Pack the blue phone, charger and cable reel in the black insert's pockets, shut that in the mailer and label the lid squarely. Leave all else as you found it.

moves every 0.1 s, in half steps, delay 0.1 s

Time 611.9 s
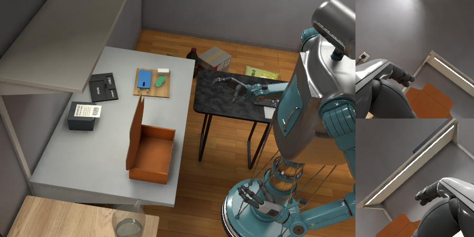C547 R577755532440486421429464560096t515488623i521606624m504606625e692766571 L597775424447488584575540553096t515512623i521394624m504394625e695752408

hold
B503498502
B510494506
B519488513
B529481519
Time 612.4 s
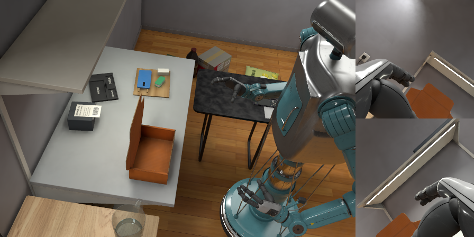C547 R575755533441486420428464559096t515488623i521606624m504606625e689766572 L595775425446488583574540554096t515512623i521394624m504394625e695752410

B538476525
B545472529
B550469532
B554466535
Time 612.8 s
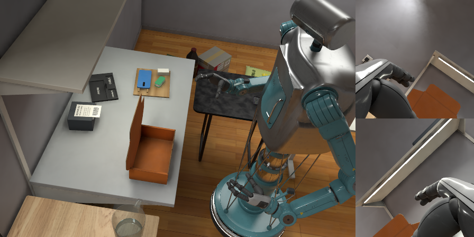C547 R556755537448486416424464553096t515488623i521606624m504606625e669767584 L585775432439488579570540560096t515512623i521394624m504394625e686752423

B556466536
B556466536
B553467535
B549469532
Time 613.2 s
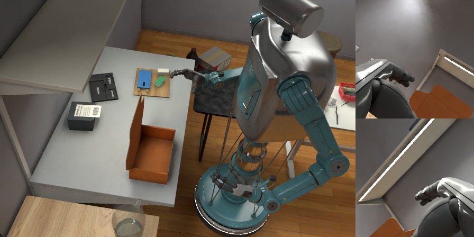C547 R528755541457486411418464545096t515488623i521606624m504606625e637767600 L569775439431489572563539567096t515512623i521394624m504394625e671752441

B544473528
B537477524
B529482519
B519488513
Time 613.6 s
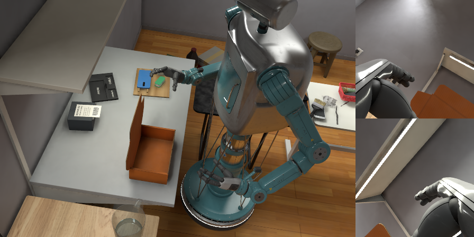C547 R508755542465486407415464538096t515488623i521606624m504606625e609767610 L556775444425489566557539572096t515512623i521394624m504394625e657752455

B510494507
hold
hold
hold
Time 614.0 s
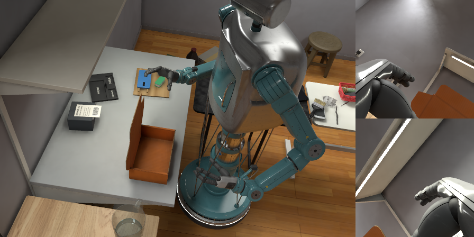C547 R504755542467486407414464536096t515488623i521606624m504606625e601766613 L554775444424488564556539573096t515512623i521394624m504394625e653752459

hold
hold
hold
hold
R500506500e495504509 L500506500e502498486
